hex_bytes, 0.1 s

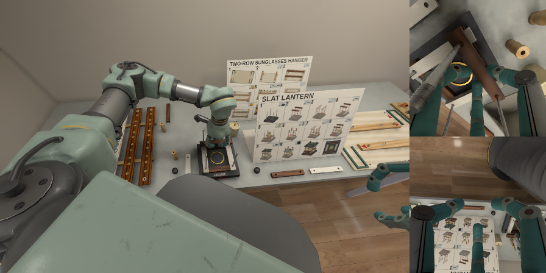R 354 309 64, 0 100 0, -94 0 35, 48, tips 0 -32 147, 28 16 147, -28 16 147. L 50 544 359, -1 100 2, -8 -2 100, 24, tips 0 24 147, 16 -10 145, -14 -9 146. Base. Head 24 54. Camera 1426, 0 81 59, 100 0 0

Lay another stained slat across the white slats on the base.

800800800800800800A938008008008008008008008008007FF804806800800800F01800800800800800800800800800800800800800800
